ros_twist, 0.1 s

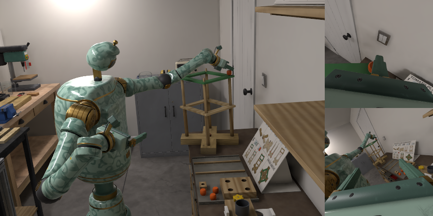R 284 -363 487, 36 93 -7, 90 -37 -23, 110. L 659 654 498, 72 49 -49, 55 -84 -2, 0. Base. Camera 625 -1446 911, -19 94 -30, 98 18 -7

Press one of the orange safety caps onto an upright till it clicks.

right_twist: {linear: {x: 0.004, y: 0.003, z: 0.000}, angular: {x: 0.00, y: 0.00, z: 0.00}}
right_gripper: {position: 0.110}
left_twist: {linear: {x: -0.009, y: -0.005, z: 0.045}, angular: {x: 0.00, y: 0.00, z: 0.00}}
left_gripper: {position: 0.000}
cmd_vel: {linear: {x: 0.000, y: 0.000}, angular: {z: 0.00}}
